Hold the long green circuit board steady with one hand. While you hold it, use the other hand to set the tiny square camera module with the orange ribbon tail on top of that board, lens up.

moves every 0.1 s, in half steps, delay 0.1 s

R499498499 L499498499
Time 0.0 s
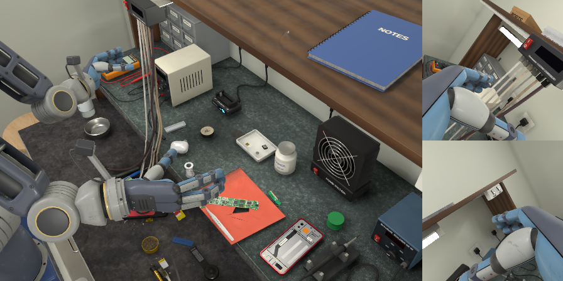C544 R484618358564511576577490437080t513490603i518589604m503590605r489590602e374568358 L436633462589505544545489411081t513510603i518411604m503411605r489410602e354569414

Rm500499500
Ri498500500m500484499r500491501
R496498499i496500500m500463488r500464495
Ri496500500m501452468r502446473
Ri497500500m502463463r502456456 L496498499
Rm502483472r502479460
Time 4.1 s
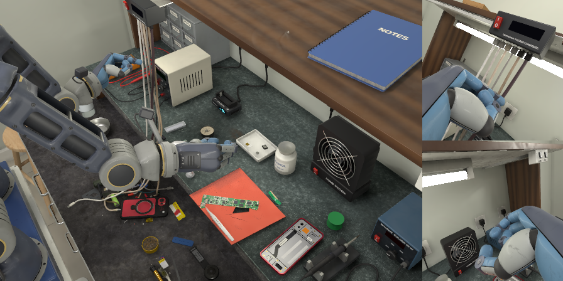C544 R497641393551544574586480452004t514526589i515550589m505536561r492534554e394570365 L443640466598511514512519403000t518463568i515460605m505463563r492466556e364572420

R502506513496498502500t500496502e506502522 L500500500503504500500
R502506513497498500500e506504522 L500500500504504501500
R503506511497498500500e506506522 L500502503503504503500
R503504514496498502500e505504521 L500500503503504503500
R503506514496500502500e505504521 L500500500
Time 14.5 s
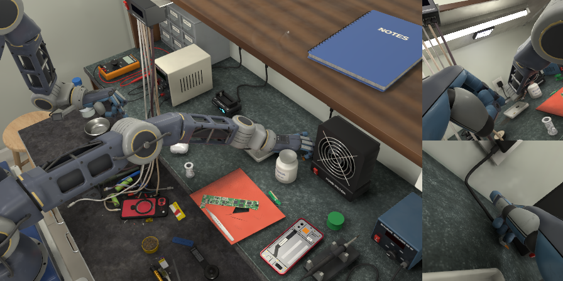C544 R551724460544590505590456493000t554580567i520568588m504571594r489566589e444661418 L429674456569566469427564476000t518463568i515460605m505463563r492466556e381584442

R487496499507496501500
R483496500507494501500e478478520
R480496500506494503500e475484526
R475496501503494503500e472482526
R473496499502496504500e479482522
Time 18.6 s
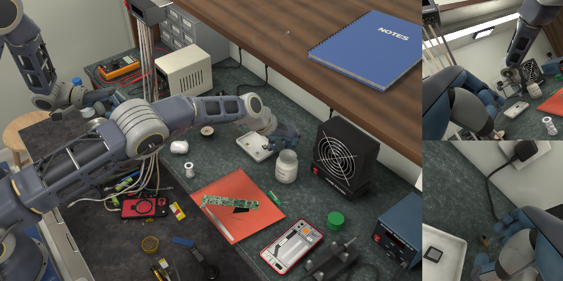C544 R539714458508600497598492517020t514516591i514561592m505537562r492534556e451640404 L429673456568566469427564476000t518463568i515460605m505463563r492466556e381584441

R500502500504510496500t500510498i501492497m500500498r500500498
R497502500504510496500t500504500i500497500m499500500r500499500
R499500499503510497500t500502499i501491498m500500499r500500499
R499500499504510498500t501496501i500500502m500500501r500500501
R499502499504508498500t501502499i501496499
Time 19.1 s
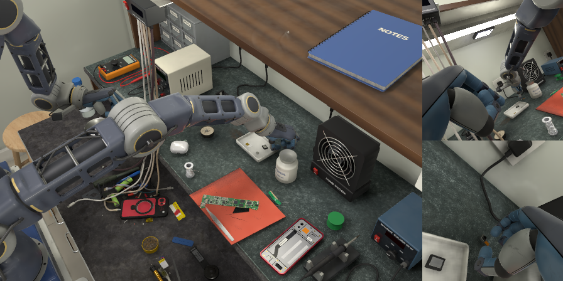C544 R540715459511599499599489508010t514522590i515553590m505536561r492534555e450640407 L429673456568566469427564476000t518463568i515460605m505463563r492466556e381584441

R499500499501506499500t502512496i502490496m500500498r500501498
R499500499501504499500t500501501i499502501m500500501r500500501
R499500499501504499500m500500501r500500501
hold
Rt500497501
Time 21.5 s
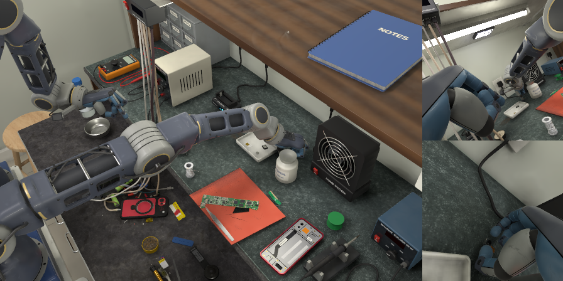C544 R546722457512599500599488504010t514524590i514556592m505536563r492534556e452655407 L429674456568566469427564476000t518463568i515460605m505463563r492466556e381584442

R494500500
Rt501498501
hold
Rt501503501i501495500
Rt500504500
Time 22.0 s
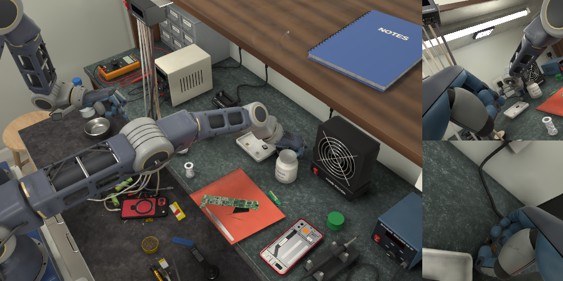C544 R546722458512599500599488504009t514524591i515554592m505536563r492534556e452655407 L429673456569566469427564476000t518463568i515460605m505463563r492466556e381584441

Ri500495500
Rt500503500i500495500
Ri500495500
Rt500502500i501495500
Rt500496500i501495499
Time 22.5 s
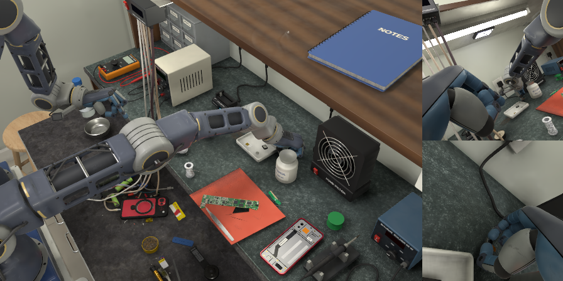C544 R545722458512599500599488504002t514528590i515548592m505536563r492534556e452655407 L429673456568566469427564476000t518463568i515460605m505463563r492466556e381584441

Rt500498500i500499499
Rt500501499i500497498m500500498r500500498
Rt500504499m500500497
R499498499t501504499r500500497
R499492499t501504499i501497499m500500497
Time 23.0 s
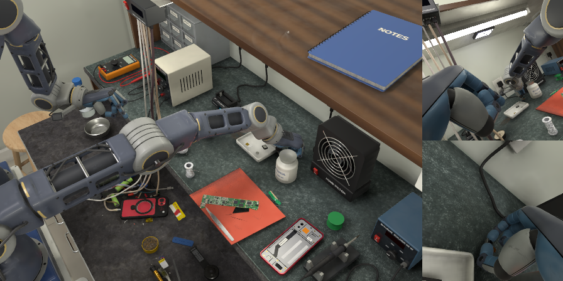C544 R546722458512599500599488504001t514527590i516546591m505537560r492534554e452655407 L429673456568566469427564476000t518463568i515460605m505463563r492466556e381584441

R499484499i501496499m500500497r500500498
R499476499r500500498
R499474499t500504499m500500497r500500498
R499472499
R497474497t500505499i500495498m500500498r500500498
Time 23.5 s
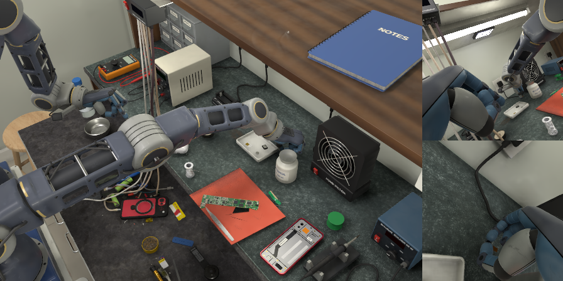C544 R546717458512599500599488504001t515528590i516546592m505537556r492534551e452651406 L429673456569566469427564476000t518463568i515460605m505463563r492466556e381584441

R497482497
hold
Rt501505498m500501499r500501499
hold
hold
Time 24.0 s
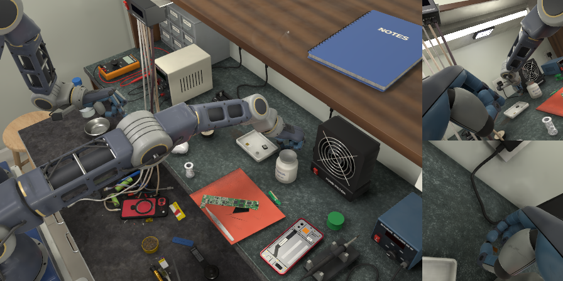C544 R546715458512599500599488504001t515528591i515546593m506538554r492535549e452649406 L429673456568566469427564476000t518463568i515460605m505463563r492466556e381584441

Le493498507
Le479494519
Le471492525
Le469494523
Le469496523
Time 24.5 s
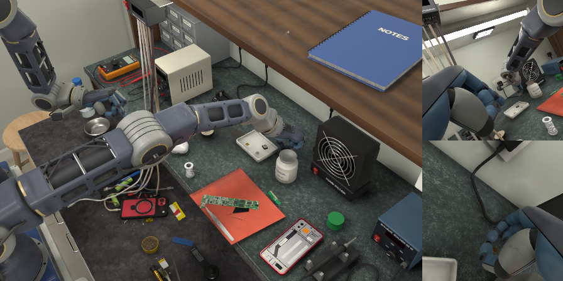C544 R546715458512599500599488504001t515528591i515546593m506538554r492535549e452649406 L429673456569566469427564476000t518463568i515460605m505463563r492466556e375583446

Le469496523
R494492500 L501500496e478498520
R484480502 L511510486500502500500e500506514
R469468504503496500500e485432505 L524522475
R445466503504492498500 L539532465500502503500
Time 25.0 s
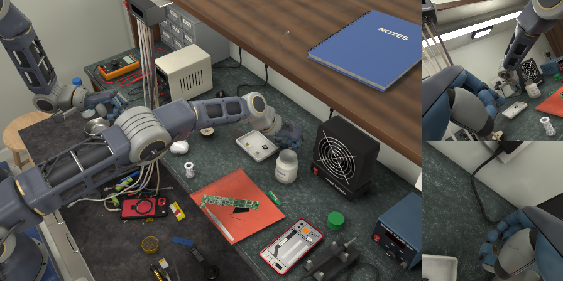C544 R542712458512599501599488505001t515528591i515546593m506538554r492535549e450642406 L432676453568566469427564477000t518463568i515460605m505463563r492466556e373584450

R424472499506490500500 L547540457499502504500
R409480488510490501500 L555548448500504503500
R409486474511488503500 L560552446500504503500
R427492461510490504500 L550544454
R448500456509492503500 L540534464500502503500
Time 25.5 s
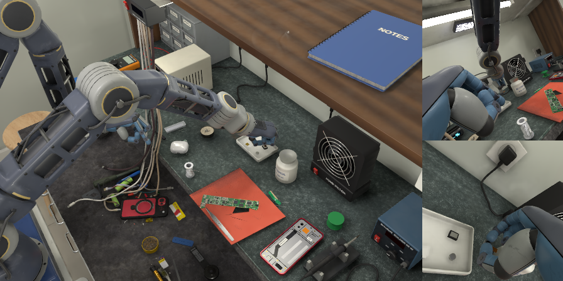C544 R521707453511599512598488514001t515527591i515546593m506538554r492535549e436615409 L447689440565568466424562479000t518463568i515460605m505463563r492466556e389594451

R458506454507494504500 L536528468
R456504447509494505500e433500561 L539532465499502501500
R456504425514492505500e446504548 L553546454500502503500
R456504408517490505500 L565554446500502503500e556552487
R458508399517490505500 L572552445502502504500e552552483
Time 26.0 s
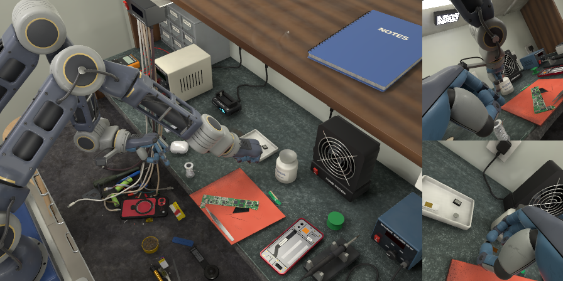C544 R510709437506597522598490519001t515528591i515545593m506538554r492535549e421613422 L460700430563569465422560480000t518463568i515460605m505463563r492466556e401604448

R462512403517490505500 L572546447502502504500e544546486
R467518413517492505500 L570536453502502504500e538540484
R473526430513492504500 L562530468503500503500
R482530455507494504500 L546524481
R490528476 L530520492501500501500
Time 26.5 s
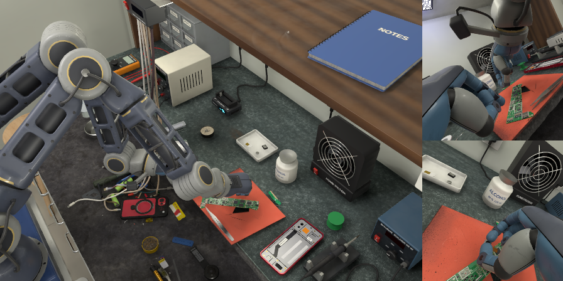C544 R502715417499594535596491525001t515527591i515546593m506538554r492535549e429615417 L478711420560572465420558482000t518463568i515460605m505463563r492466556e411615444

R494516489501500501500 L514510497
L503502500
hold
L497498500
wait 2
R499498501
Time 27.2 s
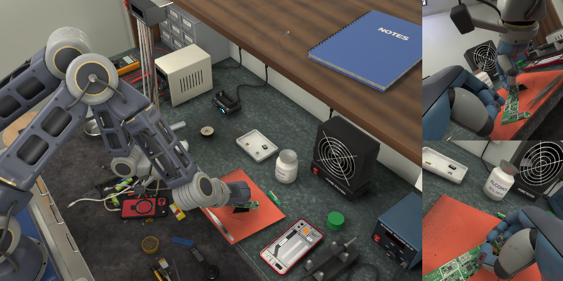C544 R502717417499594535596491525001t515527591i515546593m506538554r492535549e430616417 L479712420560572465420557482000t518463568i515460605m505463563r492466556e412616443

hold
hold
R497498500
hold
hold
L501506499
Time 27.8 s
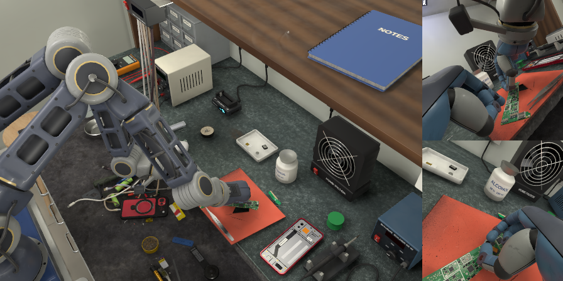C544 R502717417499594535596491525001t515527591i515546593m506538554r492535549e430616417 L479712420560572465420557482000t518463568i515460605m505463563r492466556e412616443

L507516498
L510520496
L508518497
L506516497
L501512499
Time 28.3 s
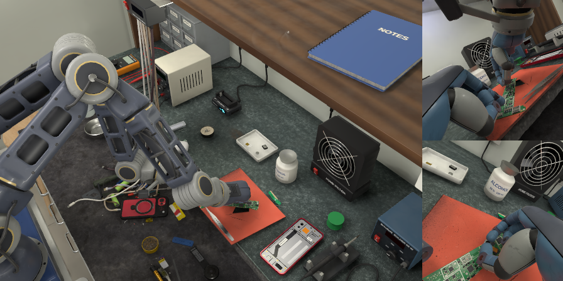C544 R502717417499594535596491525001t515527591i515546593m506538554r492535549e430616417 L481717419560572465420557482000t518463568i515460605m505463563r492466556e414621443

L499506499
hold
hold
L499500499
L499502499
L499502499
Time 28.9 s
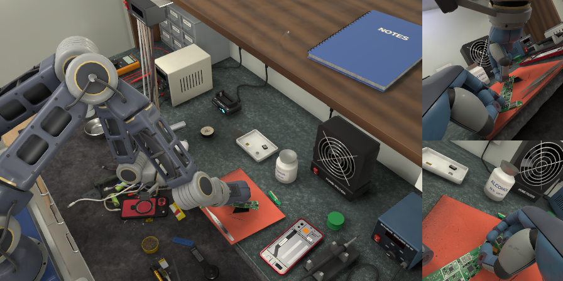C544 R502717417499594535596491525001t515527591i515546593m506538554r492535549e430616417 L481718419560572465420557482000t518463568i515460605m505463563r492466556e415623444

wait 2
Li499499500
L499502499
hold
Li500501500
Li500501500
hold
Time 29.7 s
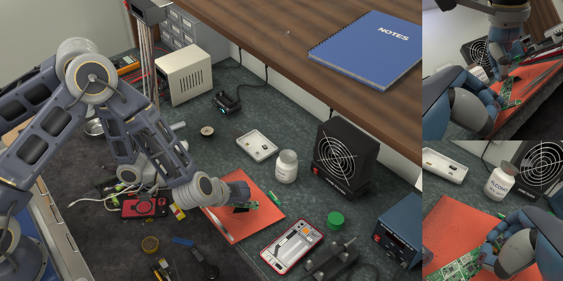C544 R502717417499594535596491525001t515527591i515546593m506538554r492535549e430616417 L481719419560572465420558482000t518463568i514460605m505463563r492466556e415623444

hold
R497506497 L499502501
R497516494
R498518496 L499504499
R499512499t501504498i501497498 L499504499
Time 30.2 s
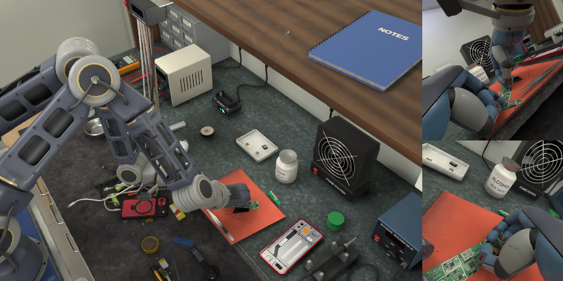C544 R502720416499594535596492525001t515527591i515546593m506538554r492535549e431619418 L482719419560572465420558482000t518463568i514460605m505463563r492466556e415623444

R499506499t500501499i500499499
Rt500499500i500501500
Rt499496500i499503500
Rt499494500i499506500
Rt499492500i498512499m500500502r500499503
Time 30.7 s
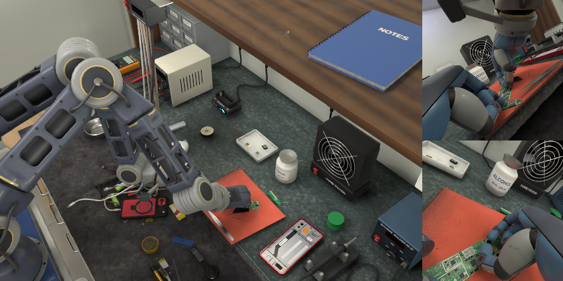C544 R502721416499594535596491525006t514524590i515549592m506538554r492535549e431620418 L482719419560572465420558482000t518463568i514460605m505463563r492466556e415623444

Rt500496500i499508499m500500505r500499505
hold
Rm500500505r500500504
Rt500501500m500499504
hold
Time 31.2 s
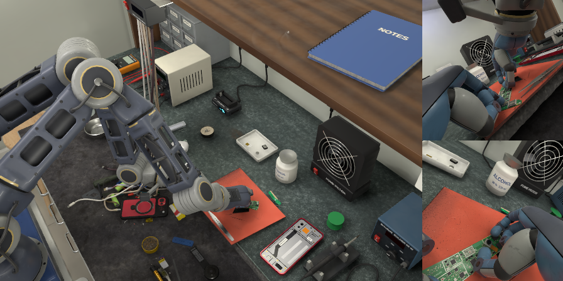C544 R502721416499594535596491525013t514521590i514556591m506537561r492534555e431620418 L482719419560572465420558482000t518463568i514460605m505463563r492466556e415623444

hold
Ri500499500
Rt500501500
hold
R500498497
hold
R499498499
hold
R497496500
R499488499
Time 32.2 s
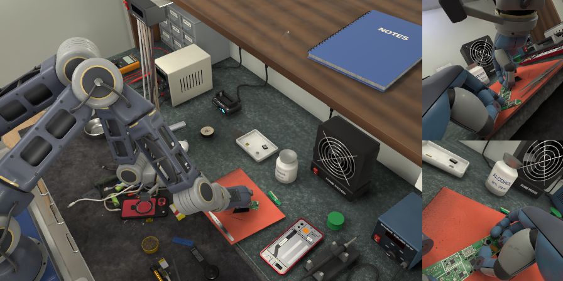C544 R502720416499594535596491525011t514522590i514556592m506536562r492534555e431620418 L482719419560572465420558482000t518463568i514460605m505463563r492466556e415623444

R497476497t499494500i499507500 L497502500
R494462494501500499500t498485503i498516503 L497494500
R490452490503500494500 L497482500
R474450475507500487500t499490502 L494464500
R459450458509500479500 L486452503
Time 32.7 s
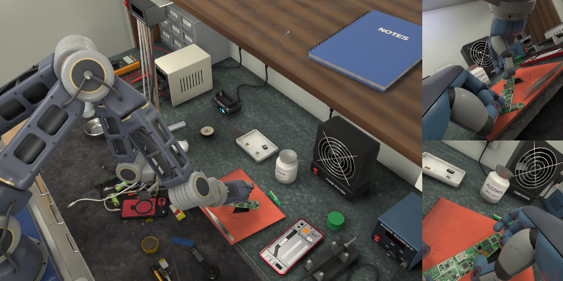C544 R498710412505592538596484525033t513508593i512571594m506536562r492534555e428612416 L481714419560572465420557482000t518463568i514460605m505463563r492466556e414620443

R449452449511500474500t500498500 L468450511500500497500
R445454445512500473500 L449450518500500494500
R449460446514500474500 L435450521500500494500
R457466453512500476500 L428452523500500494500
R464472463509498481500 L433460521500500494500
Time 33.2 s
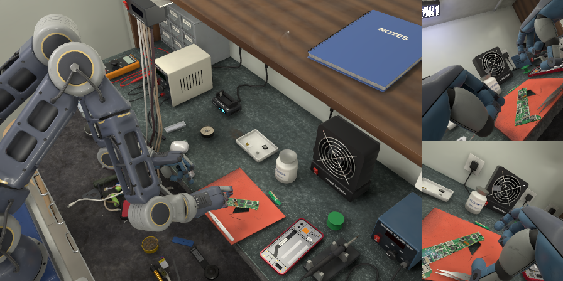C544 R486699400527584547589460522034t513507593i512572594m506536562r492534555e427608414 L466701425563570466423561482000t518463568i514460605m505463563r492466556e405607447

R472480471507500487500 L442466520
R484488485504500493500 L452472515500502497500
L463478512501500496500
R497500497 L480488506500500497500
hold
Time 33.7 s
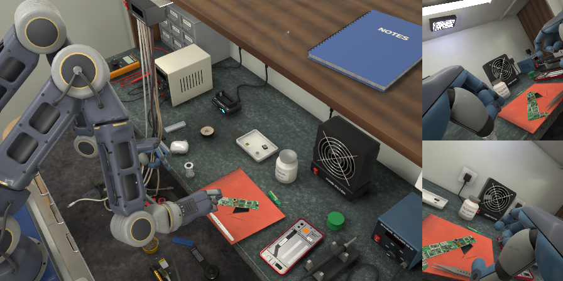C544 R484697397530582549587455521034t513507593i512572594m506536562r492534555e429608412 L457696428565568466424563482000t518463568i514460605m505463563r492466556e398602450

L499498499
hold
hold
hold
hold
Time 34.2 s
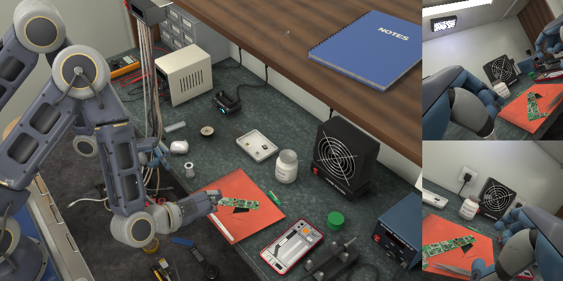C544 R484697397530582549587455521034t513507593i512572594m506536562r492534555e429608412 L457695428565568465424563482000t518463568i514460605m505463563r492466556e398602450

hold
hold
hold
hold
hold
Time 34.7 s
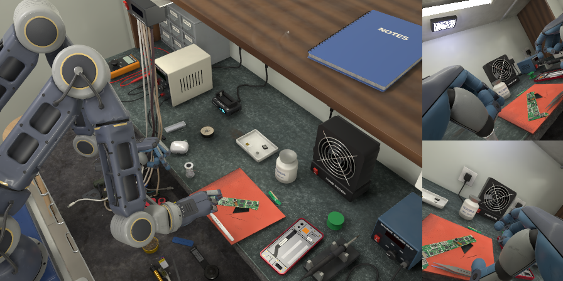C544 R484697397530582549587455521034t513507593i512572594m506536562r492534555e429608412 L457695428565568465424563482000t518463568i514460605m505463563r492466556e398602450

done
